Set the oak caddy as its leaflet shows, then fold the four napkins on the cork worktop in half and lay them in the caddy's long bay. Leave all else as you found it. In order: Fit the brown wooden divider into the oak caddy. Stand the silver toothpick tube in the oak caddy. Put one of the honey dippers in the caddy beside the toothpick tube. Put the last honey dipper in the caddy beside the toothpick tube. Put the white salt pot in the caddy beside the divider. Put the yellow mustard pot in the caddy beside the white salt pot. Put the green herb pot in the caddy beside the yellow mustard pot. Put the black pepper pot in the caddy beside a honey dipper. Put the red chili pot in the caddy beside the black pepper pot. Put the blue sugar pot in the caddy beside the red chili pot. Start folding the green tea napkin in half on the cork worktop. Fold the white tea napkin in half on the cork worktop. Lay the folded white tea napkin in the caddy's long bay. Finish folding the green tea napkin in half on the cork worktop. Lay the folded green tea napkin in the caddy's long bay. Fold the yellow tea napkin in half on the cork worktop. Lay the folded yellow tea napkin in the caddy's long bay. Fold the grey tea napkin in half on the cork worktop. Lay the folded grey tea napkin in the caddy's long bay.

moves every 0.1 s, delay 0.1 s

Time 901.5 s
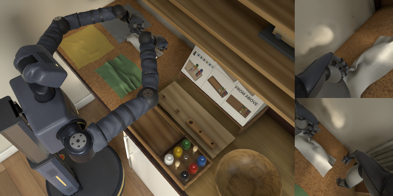C560 R514805499500600500564500577055t515512624i523582625m506582625r490540566l478539559e501760399 L487823551500600500414500450000t516455622i526446625m502450623r490457556l478458551e389779519

R498503502t500498500i500502500m500502500 L506507507
R498503501 L505506506
R498502501 L504504505
L503503503
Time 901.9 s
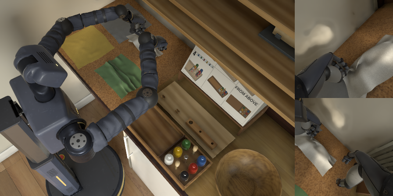C560 R513806499500600500564500577059t515510624i523584625m506584625r490540566l478539559e500761399 L490826553500600500414500450000t516455622i526446625m502450623r490457556l478458551e393780518

R500501500
hold
hold
hold
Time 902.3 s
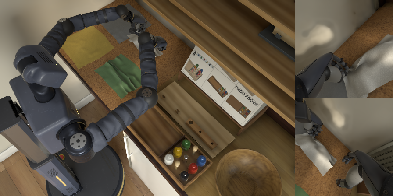C560 R513807499500600500564500577059t515510624i524584625m506584625r490540566l478539559e500761399 L491827554500600500414500450000t516455622i526446625m502450623r490457556l478458551e393780518

hold
R499501501
R497503502t500501500
R495507504t500505500i500497500m500498500
R493509506t500504500m500497500
R491512508t500506500i500497500m500497500
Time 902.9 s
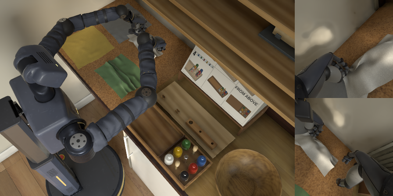C560 R511809501500600500564500577055t515512624i523582625m506583625r490540566l478539559e499761400 L491827554500600500414500450000t516455622i526446625m502450623r490457556l478458551e393780518

R490513510t501514498i500493500m500492499r500500498l501500498
R490514510t500502500i500498500m500499500r500500501l501500500
R490514510501500499500t500509499i500494500m500494500r500501499l500500499
R492514508t499495501i500499500m500499501r500500501l500500501
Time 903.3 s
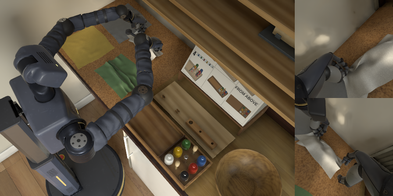C560 R507814505500600500564500577042t515521624i523577625m506578625r490540565l479539559e496764404 L490827554500600500414500450000t516455622i526446625m502450623r490457556l478458551e393780518

R493513507l500500501
R495513505m500501500
R496513503
R498513502
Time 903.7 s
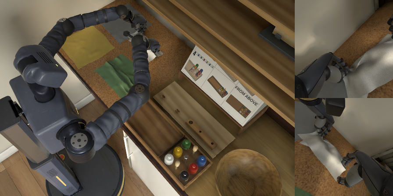C560 R504821508501600501564499577044t514517625i524576625m506577625r490540566l479539560e492768407 L490827554500600500414500450000t516455622i526446625m502450623r490457556l478458551e393780518

R498512502
R498511501
R499510501
R500509501
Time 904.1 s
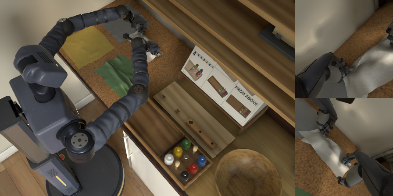C560 R504825508501600501564499577044t514517625i524576625m506577625r490540566l479539560e491770408 L490827554500600500414500450000t516455622i526446625m502450623r490457556l478458551e393780518

R500507500
R500505500
R501504500
R500503500
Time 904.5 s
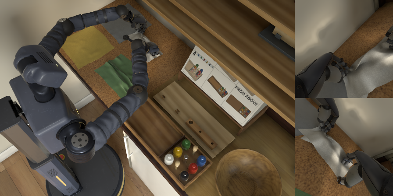C560 R504828508501600501564499577044t514517625i524576625m506577625r490540566l479539560e490771408 L491827554500600500414500450000t516455622i526446625m502450623r490457556l478458551e393780518

R500502499
R500502499
Rt501500500
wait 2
Rt500503500i500499500m500499500
Rt501508499i500497500m500497500r500500499l500500499
Rt501513498i500494499m500495499r500500497l500500497
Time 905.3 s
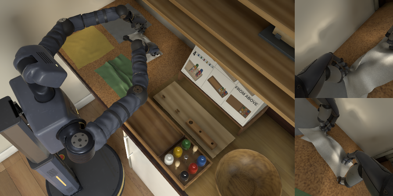C560 R504828508501600501564498577044t515518625i524576625m507576625r490540566l479539560e490771408 L490827554500600500414500450000t516455622i526446625m502450623r490457556l478458551e393780518

Rt501513498m500495499l501500497
Rt500509498i500494499m500494499r500500497
Rt500503500i500497500m500497500r500500497l501501497
Rt500500501
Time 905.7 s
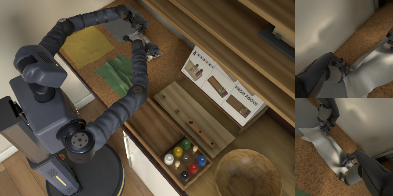C560 R504829508501600501564498577024t516531622i524570624m507570624r491540562l479539556e490772408 L490827554500600500414500450000t516455622i526446625m502450623r490457556l478458551e393780518

R500501500t500498501r500500497l500500498
Rt500497501m500500501r500500499
Rt500495501r500500502l500500502
R501501501t499493501i500499501m500500501r499502505l500500506
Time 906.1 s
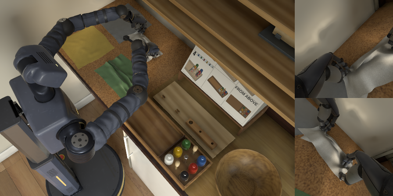C560 R504829508501600501564498577023t516531623i524569625m506569624r491540560l479539554e490772408 L490827554500600500414500450000t516455622i526446625m502450623r490457556l478458551e393780518

Rt499492501m500500501r499501505
R501502501t500498501i500501501r500500504
Rt500507499i500499499m500498499r500499500l500500499
R501502501500500500500t501516496i499495498m500494498r500500497l500500497
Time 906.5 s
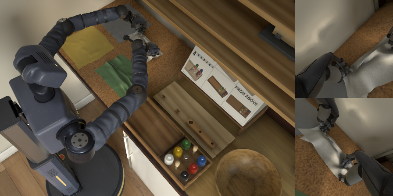C560 R504828509501600501564499577027t515526624i523568625m506568625r490540566l479539560e489771409 L490826554500600500414500450000t516455622i526446625m502450623r490457556l478458551e393780518

R502502501t502523493i499491497m499491497
Rt503526490i499489497m499489496r500500497l501500497
R501501501501500499500t502516493i499491498r500500497l501501498
R501500501t501510496i499493499m500493498l501501498
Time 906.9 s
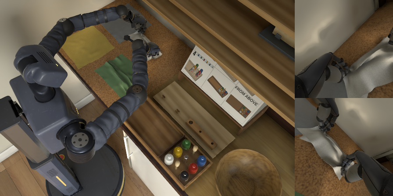C560 R505829509502600501564498577000t517546619i523561623m506560622r490540561l479540556e489772409 L491827554500600500414500450000t516455622i526446625m502450623r490457556l478458551e393780518

Rt501509497m500494499r500500497l500501498
R501500501t501510496i499492498m500493498r500501497l500500498
Rt501509497m500493498l500500498
R502501501501500500500t501508497i500493498r500501498l500501498
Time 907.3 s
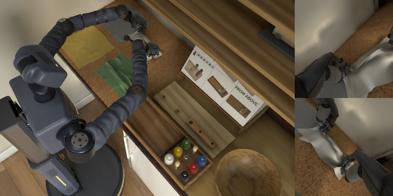C560 R505829509502600502564497577000t517546620i522560624m506560623r490541558l479541553e489772409 L490827554500600500414500450000t516455622i526446625m502450623r490457556l478458551e393780518

Rt500507498m500494498
Rt501511496i499492498m499492497r500501499
R501501501500500499500l500500499
R502501501t502518491i498487495m499488494r499501499
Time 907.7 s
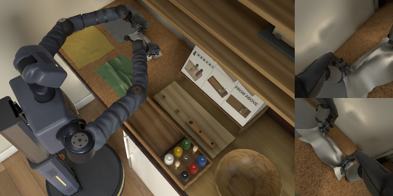C560 R505829510502600503564496577000t517545620i523560624m506559624r490542557l478542552e489772409 L490826554500600500414500450000t516455622i526446625m502450623r490457556l478458551e393780518

R502501501t502519491r499501499
R502501501501500500500t502521489i499485494m500487493
Rt502522488
R502501501501500499500m499486493
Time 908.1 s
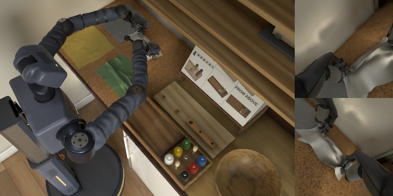C560 R506829510503600504564495577000t517546620i524560625m507559624r490543556l478541551e489772409 L490827554500600500414500450000t516455622i526446625m502450623r490457556l478458551e393780518

Rt502522488
hold
R501501501i496484494
R501502501501500499500t502523488
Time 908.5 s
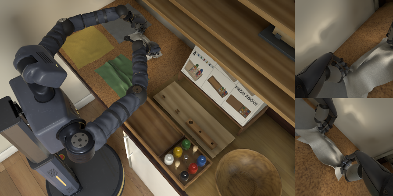C560 R506829510504600504564494577000t518546620i525560625m506559624r490543556l478541551e489772409 L490826554500600500414500450000t516455622i526446625m502450623r490457556l478458551e393780518

R501502501
R502501500m499486493
R503501501501500500500
hold
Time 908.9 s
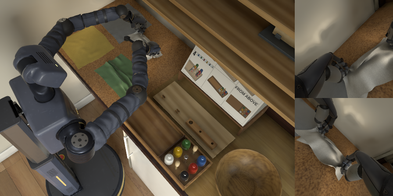C560 R506829511505600506564493577000t517546621i522561625m505558624r490543556l478541551e489772409 L490826554500600500414500450000t516455622i526446625m502450623r490457556l478458551e393780518

Ri499483493
hold
Ri498483493m501486493
hold
hold
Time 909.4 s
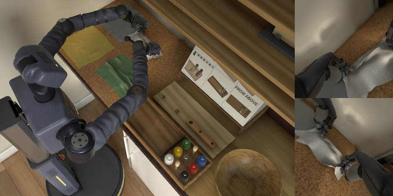C560 R507829511505600507564492577000t517546621i524561625m506558624r490543556l478541551e489772408 L490826554500600500414500450000t516455622i526446625m502450623r490457556l478458551e393780518

hold
R501501499
R501500498499500500500 L501500498
R501498495498500501500 L501500496
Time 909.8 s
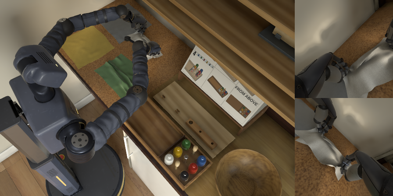C560 R507829511505600506564492577000t518546621i523561625m508558624r490543556l478541551e490772408 L491826554500600500414500450000t516455622i526446625m502450623r490457556l478458551e393780518

R502496493498500502500 L501500494
R503495491498500502500 L502500493
R504495490498500501500 L503500491
R505497490 L505500490
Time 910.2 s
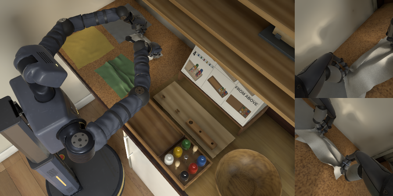C560 R508827507503600503564496577000t518546621i523561625m508558625r490543556l478541551e493771406 L491827551500600500414500450000t516455622i526446625m502450623r490457556l478458551e393780517

R506498489499500501500 L506500490
R507499488 L507501490
R508500488499500501500 L507501489
R508500488 L507500488
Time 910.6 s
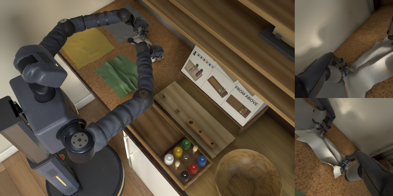C560 R511827502502600502564497577000t518546621i523561625m508558625r490543556l478541551e497770402 L494827547500600500414500450000t516455622i526446625m502450623r490457556l478458551e395781517

R507500489499500501500 L507500489
R508500488 L507500490
R507500488 L507500490
R508500488 L507500489
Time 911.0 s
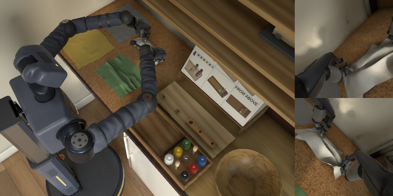C560 R514827497501600501564499577000t518546621i523561625m508558625r490543556l478541551e501770397 L497827542500600500414500450000t516455622i526446625m502450623r490457556l478458551e397782516

R507500488499500501500e508502489 L507501489
R506500490e506503492 L506501491
R506500491e505503494 L505500492
R504500494e504500495 L503500494t502482491i495511495m503506496r500500502l501500501
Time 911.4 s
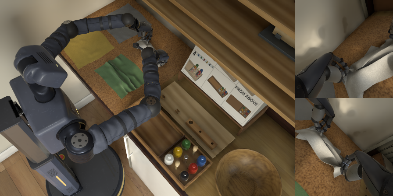C560 R516827493500600500564500577000t518546621i523561625m508558625r490543556l478541551e504771394 L500827539500600500414500450000t516455622i526446625m502450623r490457556l478458551e398782516

R503500496e503500496 L502501496t500498499i497502499m504498500r500502506l501501503
Lt499510502i498496500m503492502r500502505l501503506e501497501
Lt498512503i499496501m502491503r500502507l501502507
Lt497513502i500496500m502492502l500501505
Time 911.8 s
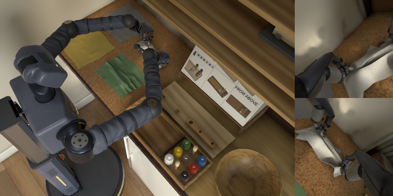C560 R518827492500600500564500577000t518546621i523561625m508558625r490543556l478541551e505771392 L500827537500600500414500450000t516459623i524443625m505445624r490459562l479461555e399782516

Lt499508501i500495500m501494501r500500502
Lt500504500i500497500m500497500r500500501l500500501
Lt500501500r500500501
hold
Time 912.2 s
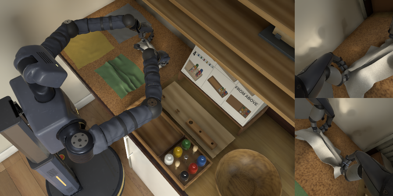C560 R518827492500600500564500577000t518546621i523561625m508558625r490543556l478541551e505771392 L500827537500600500414500450017t515469624i524438626m506437625r490460566l479461559e399781516

Lt500502500i500497500m500498500
hold
Li500498500m500498500
hold
L500499500t500503500i500497500m500497500
L499498500
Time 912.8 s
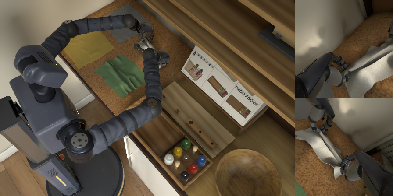C560 R518827492500600500564500577000t518546621i523561625m508558625r490543556l478541551e505771392 L500827537500600500414500450021t515471624i524435626m506435625r490460566l479461559e399781516

L499496500t500504500i500497500m500497500
L498493499t500504500i500497500m500496500
L497491499t501504500i500497500
L496489499t501504500i500496500m500496500
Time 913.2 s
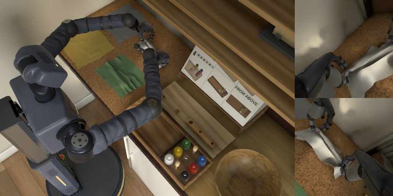C560 R518827492500600500564500577000t518546621i523561625m508558625r490543556l478541551e505771392 L499825537500600500414500450031t515476624i524430626m506430625r490460566l479461559e398781516

L496487499t500503500m500497500
L495487499t500505500i500496500m500495500
L494488499i500497500
L491489499i500497500m500497500
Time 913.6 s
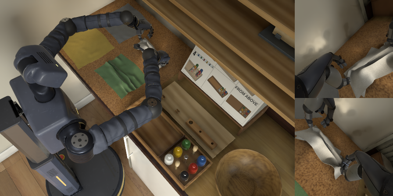C560 R518827492500600500564500577000t518546621i523561625m508558625r490543556l478541551e505771392 L497819537500600500414500450041t515481624i524426626m506425625r490460566l479461559e396779517

L488491499t500502500i500498500
L485494499
L483496498500500499500
L484496498
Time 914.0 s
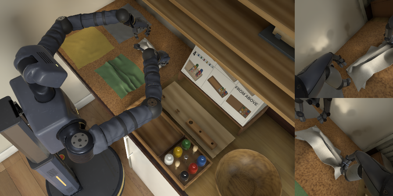C560 R518827492500600500564500577000t518546621i523561625m508558624r490543556l478541551e505771392 L492817537500600500414500450044t515483624i524424626m506424625r490460566l479461559e392778518

L486496499
L490497499
L494499499
hold
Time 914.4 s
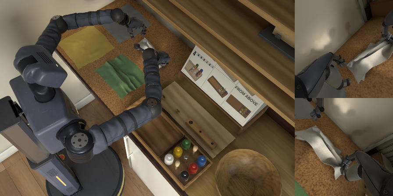C560 R518827492500600500564500577000t518546621i523561625m508558624r490543556l478541551e505771392 L487815536501600500414501450044t515483624i524424626m506424625r490460566l479461559e385777520

hold
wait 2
L501501499501500500500
L501503499501500499500
L502507497501500498500
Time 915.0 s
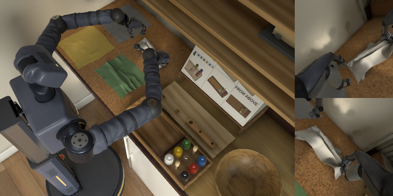C560 R518827492500600500564500577000t518546621i523561625m508558624r490543556l478541551e505771392 L487816536501600501414501450044t515483624i524424626m506424625r490460566l479461559e385778520

L503509497501500498500
L504511495501500498500
L504513495502500497500
L504513495502500497500
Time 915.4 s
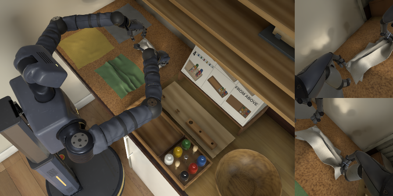C560 R518827492500600500564500577000t518546621i523561625m508558624r490543556l478541551e505771392 L488819535504600502414504450044t515483624i524424626m506424625r490460566l479461559e385779519

L503512496501500498500
L502510497
L501508499501500499500
L500507499
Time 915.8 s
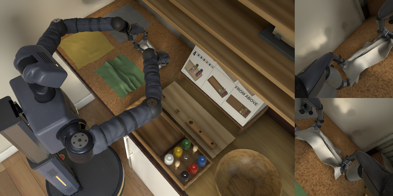C560 R518827492500600500564500577000t518546621i523561625m508558624r490543556l478541551e505771392 L490825533507600504414508450044t515483624i524424626m506424625r490460566l479461559e384783518

L500507499
L500506500
L500504500
L499503499
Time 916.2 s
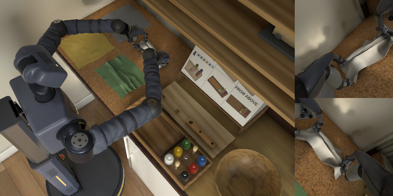C560 R518827492500600500564500577000t518546621i523561625m508558624r490543556l478541551e505771392 L490828533507600505414509450044t515483624i524424626m506424625r490460566l479461559e384784518

R499500499 L498502499
R498500499 L497502500
R498500499 L495502500
R497500499 L493502499
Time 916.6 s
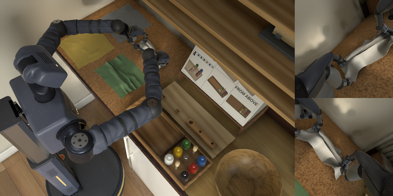C560 R517827492500600500564500577000t518546621i523561625m508558624r490543556l478541551e505771392 L489828533508600505414509450042t515481624i524424626m506424625r490460566l479461559e383784518

R497500499 L492502499t500503501
R497500499 L492502500
R497500499 L492501500t499505501
R497500499 L492502500
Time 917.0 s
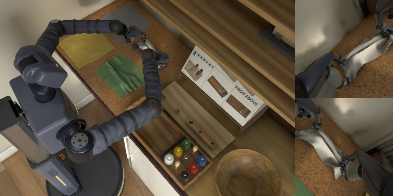C560 R516827491500600500564500577000t518546621i523561625m508558624r490543556l478541551e505771391 L486828533508600505414509450040t516479624i524424626m506424625r490460566l479461559e380783518

R497500499 L492502500t498506501
R497499499t502524487 L492502499t498507500
R497500499 L492502499
R497500499i497482493 L492502500t498508500
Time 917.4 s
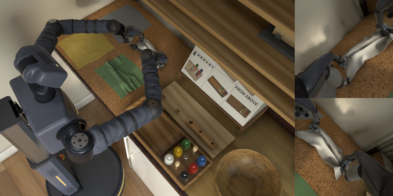C560 R514827491500600500564500577000t518546621i523561625m508558624r490543556l478541551e506770391 L483828532508600505414509450042t516481624i524424626m506424625r490460566l479461559e377783519

R496500499m498485492 L492502500
L492502500
R498500500 L493502500
R498500500m497486493 L495502500
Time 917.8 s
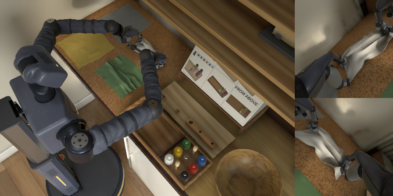C560 R513827491500600500564500577000t517546621i522561625m508558624r490543556l478541551e506770391 L481828532508600505414509450044t515483624i524424626m506424625r490460566l479461559e375782519

L497502500t498506500
L498502500e498496501
L498502500
hold
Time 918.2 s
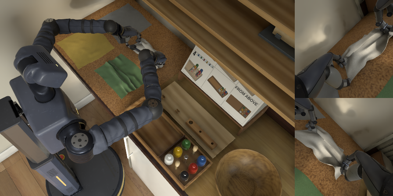C560 R513827491500600500564500577000t517546621i522561625m507557624r490543556l478541551e506770391 L480828532508600505414509450044t515483624i524424626m506424625r490460566l479461559e374782519

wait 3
Lt499504501
hold
hold
L499500500499500501500
L500498500499500502500
L503496499499500502500t499503500
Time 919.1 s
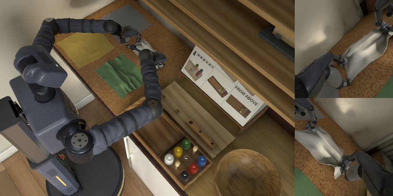C560 R513827491500600500564500577000t517546621i522561625m507557624r490543556l478541551e506770391 L480828532507600504414508450045t515484625i524424626m506424625r490460566l479461559e374781519

L505495498499500502500t500499500
L506497496498500503500t501496499
L506499496498500503500
L506501497499500502500
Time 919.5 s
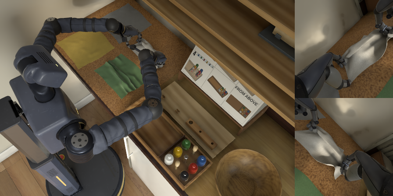C560 R513827491500600500564500577000t517546621i522561625m507557624r490543556l478541551e506770391 L481826531502600501414503450045t514484625i524424626m506424625r490460566l479461559e379781519

L504502498
L501504499
L500505500
L500504500
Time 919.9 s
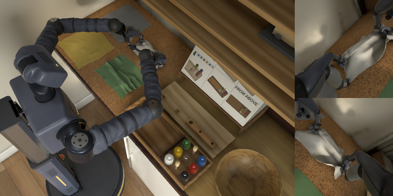C560 R513827491500600500564500577000t517546621i522561625m507557624r490543556l478541551e506770391 L483827530501600501414501450044t515483624i524424626m506424625r490460566l479461559e380781519

L500503500
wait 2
L500503500t500498500i500501500m500501500
Lt500495500i500503500m500503500
Lt501490499i500505499m500505499r500500497l500500498
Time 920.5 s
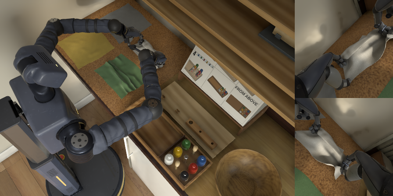C560 R513827491500600500564500577000t517546621i522561625m507557624r490543556l478541551e506770391 L483828530502600501414502450043t515483624i524425625m506424625r490460566l479461559e380782519

Lt501487498i499507499m500506498l501500497
Lr500500497
R500500500 Lt500496500i500504500m500503500r500500497l501499497
Lt499507502i501499501m500498502r500500502l500500502
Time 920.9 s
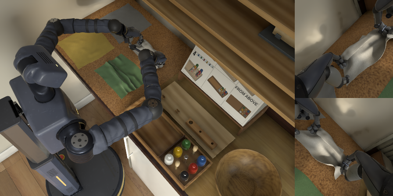C560 R513827491500600500564500577000t517546621i522561625m507557624r490543556l478541551e506770391 L483828530502600501414502450027t516471623i523429625m506430624r490460563l479461557e380782519

Lr500499503l500500502
Lt500505501i501500501m500499501l500501502
Lr500500502l500500502
L500503500t500501500i500501500
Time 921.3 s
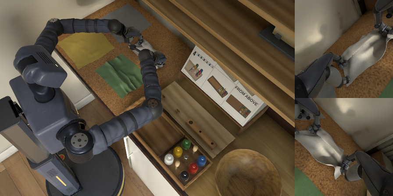C560 R513827491500600500564500577000t517546621i522561625m507557624r490543556l478541551e506770391 L483828530502600501414502450032t515476624i524429626m506429626r490459565l479461558e380782519

L501503500t500495499i500503499m500503499
L501503500t500490498i499505499m500505499r500500497l500500498
Lt501484496i499507498m500507497l501500497
L500503501t502480494i499511498m500509497r500500497
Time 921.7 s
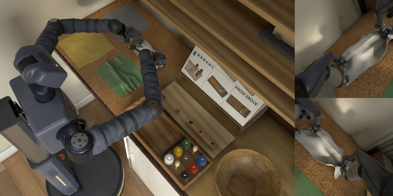C560 R513827491500600500564500577000t517546621i522561625m507557624r490543556l478541551e506770391 L483828531502600501414502450023t515470623i524431625m506433625r490460564l479461558e380782519

L500503501t502482494i499511497m499509497r500500497l501499497
L500502501t501487496i499509498m499507498r500500497
L501501500500500500500t500494499r500500497l500500498
L501501501t500500501i500503500m500502501r500500497l500500498
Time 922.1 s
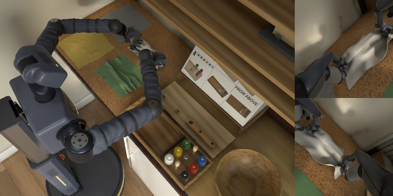C560 R513827491500600500564500577000t517546621i522561625m507557624r490543556l478541551e506770391 L484829531502600501414502450000t517451618i523442623m505443621r490460560l479460555e381782519

Lt498518506i501494503m501494504r500500503l500500502
L500501501t498516506i501495503m501495504r500500506l500501505
L501501501501500500500r499498505
Lt500503502i501497502m500500501r500500503
